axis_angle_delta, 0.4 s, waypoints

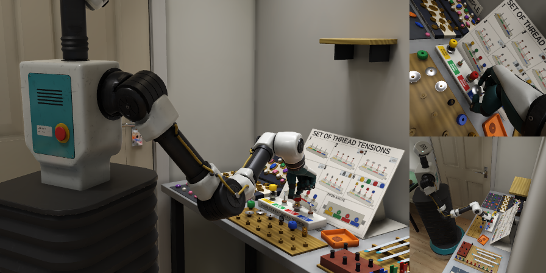R 539 -388 91, 0 1 -100, 100 -5 0, 14, tips 17 26 107, 17 65 108, 7 44 70, -10 41 62, -21 40 56. Base. Camera -954 -916 617, 85 49 -20, 50 -87 -1

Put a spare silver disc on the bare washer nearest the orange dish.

position: 1.9 -4.1 -1.2; rotation: -0.04 -0.02 -1.00 9.9; gripper: 1.2; thumb: 0.0 0.1 0.0; index: 0.0 -0.1 -0.1; middle: 0.0 0.0 0.1; ring: 0.0 -0.1 0.1; little: 0.0 0.0 0.0
base: 0.0 0.0 0.0
